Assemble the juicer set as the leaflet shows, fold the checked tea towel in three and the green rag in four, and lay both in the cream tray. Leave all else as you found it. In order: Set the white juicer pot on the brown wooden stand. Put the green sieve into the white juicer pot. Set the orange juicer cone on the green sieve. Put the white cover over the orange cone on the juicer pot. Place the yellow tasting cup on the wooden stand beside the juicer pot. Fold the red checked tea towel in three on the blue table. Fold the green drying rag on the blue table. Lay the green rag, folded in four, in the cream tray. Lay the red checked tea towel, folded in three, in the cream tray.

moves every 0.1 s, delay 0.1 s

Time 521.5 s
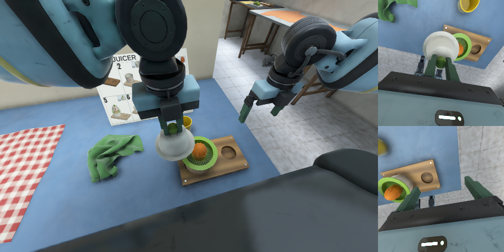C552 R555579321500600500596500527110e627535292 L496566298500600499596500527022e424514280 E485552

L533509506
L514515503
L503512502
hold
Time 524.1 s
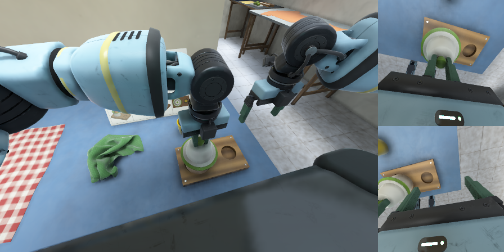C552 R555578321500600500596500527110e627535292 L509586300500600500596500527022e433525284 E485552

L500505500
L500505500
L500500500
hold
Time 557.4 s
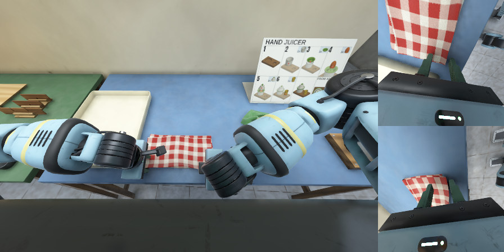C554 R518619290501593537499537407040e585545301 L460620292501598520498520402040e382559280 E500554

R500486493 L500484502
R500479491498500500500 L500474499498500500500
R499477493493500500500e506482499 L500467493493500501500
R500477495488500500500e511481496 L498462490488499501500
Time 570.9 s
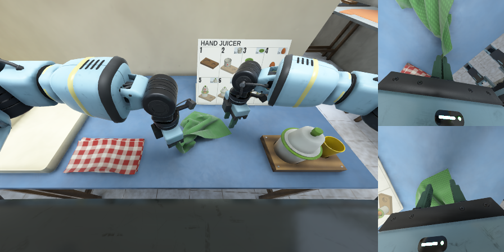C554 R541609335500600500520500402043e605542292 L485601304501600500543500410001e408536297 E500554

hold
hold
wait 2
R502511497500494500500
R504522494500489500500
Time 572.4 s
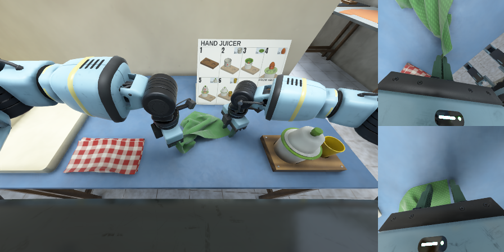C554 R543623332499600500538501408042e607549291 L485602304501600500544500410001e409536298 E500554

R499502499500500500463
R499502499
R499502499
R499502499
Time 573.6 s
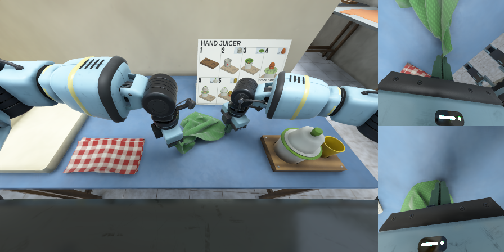C554 R542620332499600501538501408002e607548291 L485602304501600500544500410001e409536297 E500554

hold
hold
R499486498500502500500 L498489500500503500500
R498471495500504500500e503482499 L496477500500505500500e496485497
R498457492499505500500 L494467500500506500500e493479495
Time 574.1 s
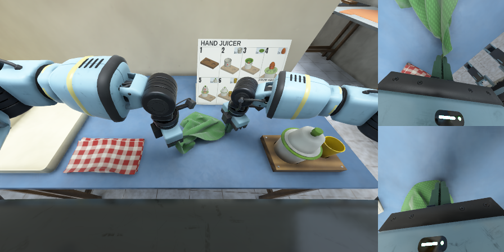C554 R542616331499600501536501407002e608544291 L484598304501600500541500409001e407533297 E500554

R497450490499506499500 L493462499500507501500
R496447489499507500500 L491460499500508501500
R496447489499507500500 L491460500500508500500
R496447487499507500500 L490460500499508500500
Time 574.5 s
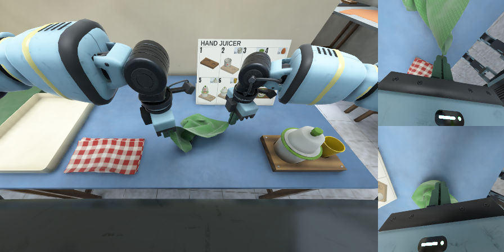C554 R541594327499600500527500404002e609534289 L481582304500600501531501405001e404524294 E500554

R496448485500507500500e500472496 L488460500499508500500e492481491
R495449483500507499500 L487460500500508500500e491481490
R494449481499508500500 L486461499500509500500e492483490
R493450479499508500500 L485462499500509501500e491485490
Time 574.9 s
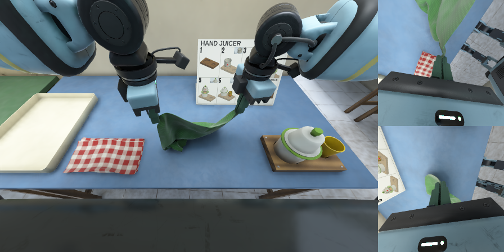C554 R539571320500600500517500401002e609522287 L476564304500600500519500402001e400516290 E500554

R493451477500507500500 L484463500500508501500e492486490
R493452476500507500500 L484463500500509500500e492487490
R493455476499507500500 L484465500500508500500e493489491
R494464481499506500500 L486473500500506500500e495490492
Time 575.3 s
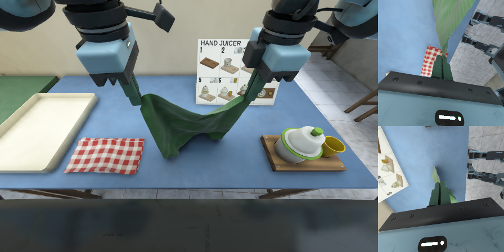C554 R536549309500600500505500400002e607511284 L469547304500600500506500400001e396511285 E500554

R496475487499504500500 L490482500500505500500e495490492
R498487494 L495490501e497492494
hold
hold
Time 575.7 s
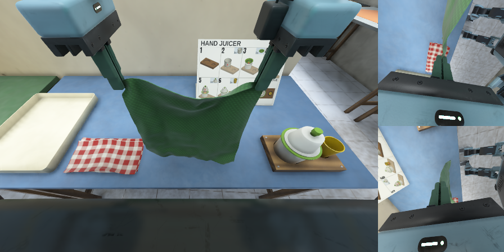C554 R534540304500600499501499400002e606507283 L465540304500600500500500400001e394508283 E500554

hold
hold
hold
R501500500 L499500499
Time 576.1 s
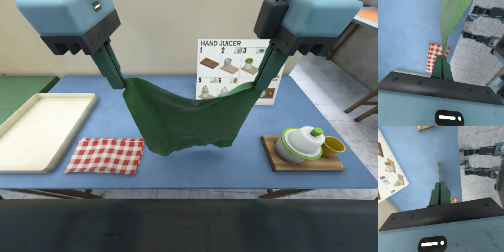C554 R534540304500600499501499400002e606507283 L465540304500600500500500400001e394508283 E500554

R503500500 L497500500
R505500500 L496500500
R505500500 L495500500
R505500500 L495500500
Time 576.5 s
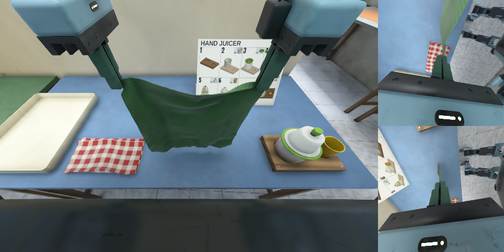C554 R536540304500600499501499400002e607507282 L464540304500600500500500400001e393508282 E500554

R505500500 L495500500
R506500500 L495500500
R506500500 L495500500
R504500500 L495500500
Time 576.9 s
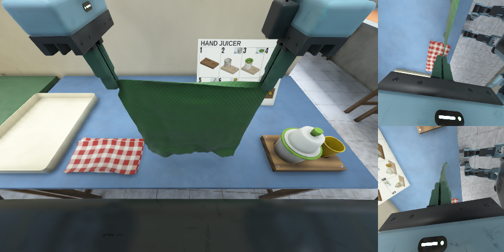C554 R538540304500600499501499400002e609508281 L462540304500600500500500400001e391509281 E500554

R499500500 L501500500
hold
hold
hold
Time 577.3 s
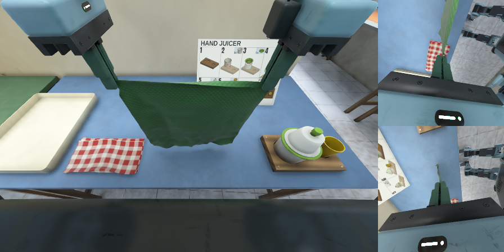C554 R538540304500600499501499400002e609508282 L462541304500600500500500400001e392509281 E500554

R500500500
hold
hold
hold
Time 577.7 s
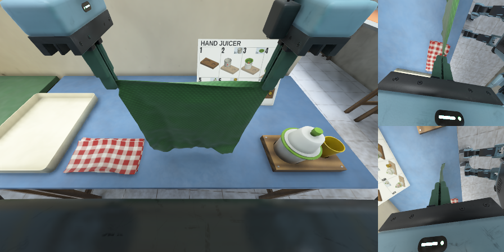C554 R538540304500600499501499400002e609508282 L462540304500600500500500400001e392509281 E500554

R499503485497501499500 L499502485497500501500
R498505469494501499500 L498505469493500501500
R497507455491500500500 L497507455490500500500
R496509447488500500500e506500496 L497509447488500499500e488502491
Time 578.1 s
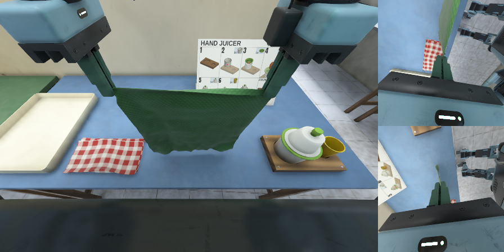C554 R537542295500600494500494400002e610508281 L462542295499600494501494400001e390510280 E500554

R495513444487500500500e504500497 L497513444486500500500e488503492
R495518446487500500500e503504499 L497518447486500500500e490506495
R496530457489500500500e504511503 L498530458489500500500
R497542470493500500500e503516506 L498542470492500500500
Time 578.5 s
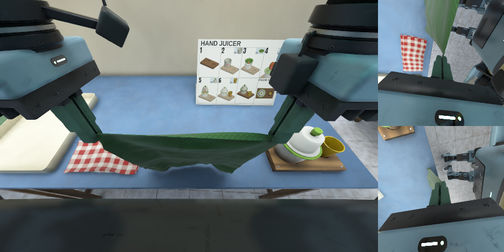C554 R536549272501597476500476403002e612510281 L460549272500597476501476403001e385512278 E500554

R498550484496500501500e503523508 L499550484
R499553496e502527509 L500553496
R500554505e501528509 L501554505
R500553511501500500500 L500553511
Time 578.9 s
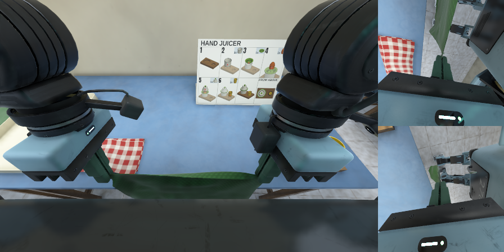C554 R535571267501596471500471404002e612521284 L460571266499596471501471404001e383524280 E500554

R500550519503500500500 L500550520503500500500
R500546528506500500500 L500546529506500500500
R501541536507500500500 L500541537508500500500
R501537542508500500500e497515504 L499537542508500500500e503515504
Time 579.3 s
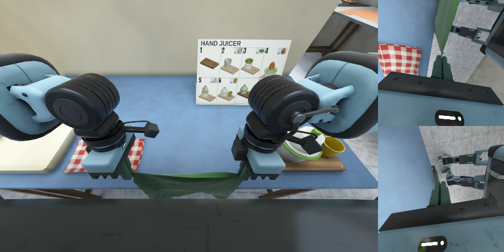C554 R535593277501597476500476403002e612533288 L460593276499597475500475403001e384536283 E500554

R501531546508500500500e495510505 L500531546507500500500e506511505
R501526549507500500500e494510505 L500525550507500500500e507510506
R500520551506500500500e492509506 L500520551506500500500e508508507
R500516551505500500500e490507507 L500516551505500500500e510506508
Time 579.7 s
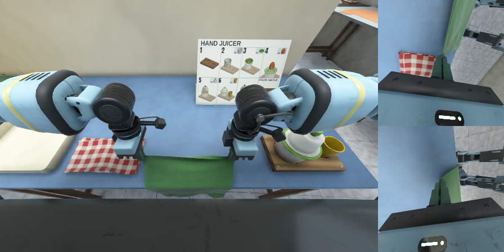C554 R535606297501599486501486401002e609538290 L460606296499599485500485401001e387541286 E500554

R501512552504501500500e488506508 L500512552505500500500e512505509
R501509552504501500500e486505508 L500509553504500500500e514504510
R501508552504500500500e484505509 L500507553504500500500e516503510
R500507553504500500500e482505510 L500506553504500499500e519503511
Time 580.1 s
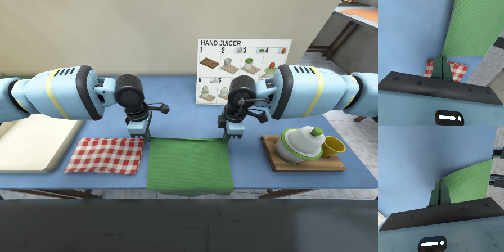C554 R535612319501600491500491400002e603540294 L460612319499600490500490400001e393543290 E500554

R500507553504500500500e479506511 L500507553504500499500e520504511
R500507553504500500500e478506510 L500507553504499500500
R500507553504500500500 L500506553505499500500
R501507550504500500500 L500506551505500500500
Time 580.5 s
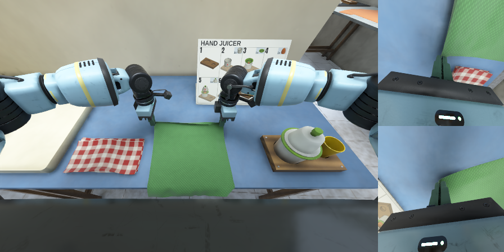C554 R535615342501600496500496400002e592544298 L460615341499600495501495400001e404545296 E500554

R500505540504500500500 L500504541
R500502529 L500502529503500500500
R500500516 L500500516
R500499506 L500499506
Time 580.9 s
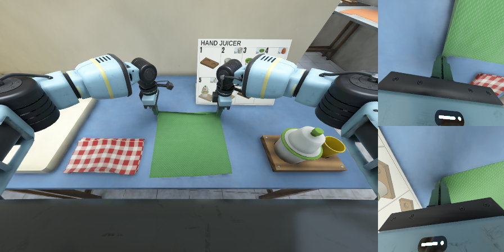C554 R535618357501600499501499400002e584546301 L459618357499600499500499400001e412548298 E500554

R500499502
L500499501
hold
hold
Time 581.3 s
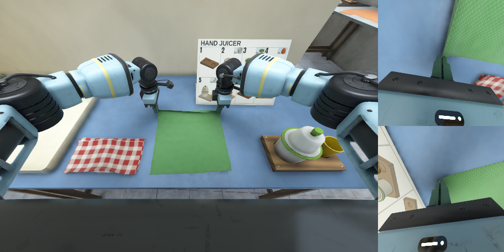C554 R535618358501600500500500400002e584546301 L459618358499600500500500400001e412548299 E500554

hold
R501491491501500500500 L500490490
R501482481502500500500 L501480479501500500500e480485494
R502474472503500500500 L502471470e475479491
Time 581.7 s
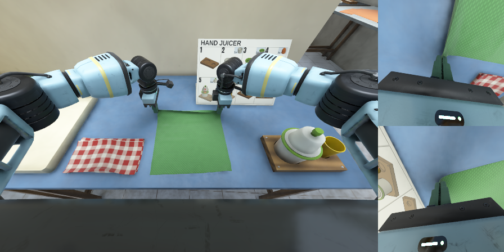C554 R535614354500600501501501400002e589543299 L460613353500600501500501400001e408545297 E500554

R502470466502500500500 L502468463501500500500e472479488
R502471462502500501500 L502469458501499500500e473482487
R502476459503500501500 L502474454501499500500e474485486
R503484456503500500500 L503482451502500500500e476488486
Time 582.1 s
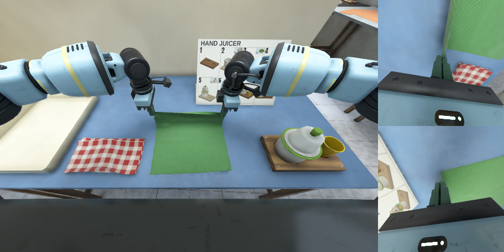C554 R536602338499600506501506400002e601536294 L461601336500600503501503400001e397537292 E500554

R503491453503500500500 L503491449502501500500e481492488
R502499453504500500500 L503500449502500500500
R502507455504501500500 L503508452502500500500
R502511462503501500500e512502492 L502512459502500500500
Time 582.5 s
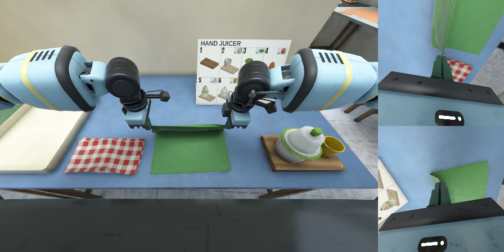C554 R537601318499599512500512401002e611534289 L462600314500600508501508400001e389536287 E500554

R502513470502500500500e507502495 L502514466
R501514474502500500500 L502517471501500501500
R501516476502500500500 L502518474
R502517477502500500500 L502519475501500500500
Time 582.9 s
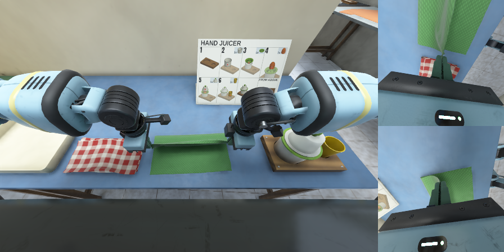C554 R538607306499599516500516401002e613536287 L463607300499600509501509400001e388539287 E500554

R502518477 L501521475e500510500
R501519478502500500500 L501521476501500500500
R501519478 L502520477502500500500
R501516480502500500500 L501519479
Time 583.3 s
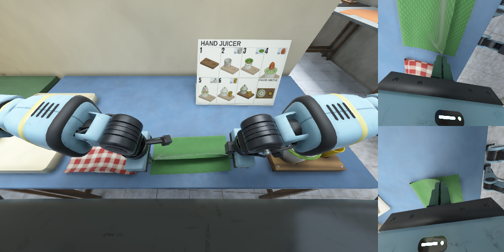C554 R539616296499598518500518402002e614542286 L464616290499599511501511401001e389545287 E500554

R501513484 L501515483
R500507492 L501508490
hold
R500500500
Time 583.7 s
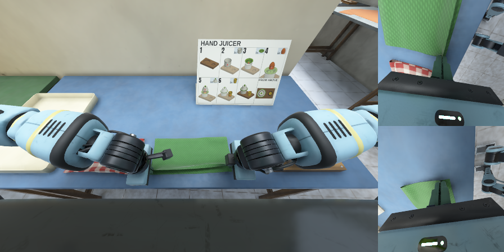C554 R539619291499598519500519402002e614545286 L464620285500599511501512401001e390549287 E500554

hold
R500500500501500500538 L500500500501500500539
hold
hold
hold
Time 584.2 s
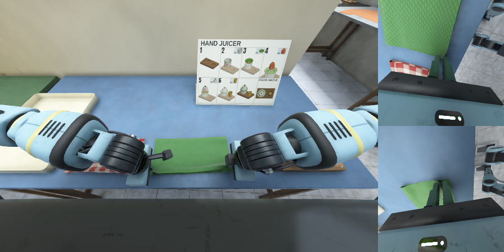C554 R539619291499598520500520402024e614545286 L464620285500599512501512401024e390549287 E500554

hold
hold
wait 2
R500499500 L500498500
R500490500 L500490501
